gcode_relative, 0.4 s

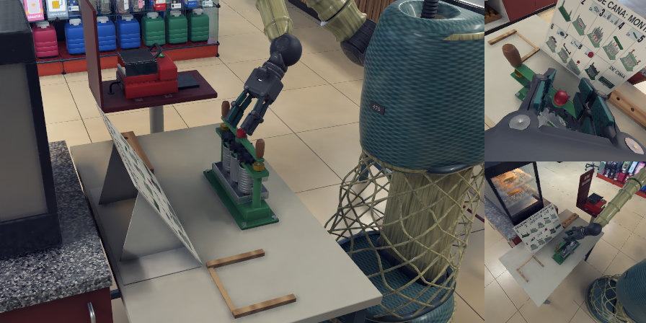R 691 -17 239, 71 18 -69, 25 -97 1, 44. Base. Camera 1485 1159 969, -48 -71 -51, -84 54 4

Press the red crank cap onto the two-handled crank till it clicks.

G91 G1 X-25.2 Y-6.7 Z44.4 A0.0 B0.0 C0.0 S66.7
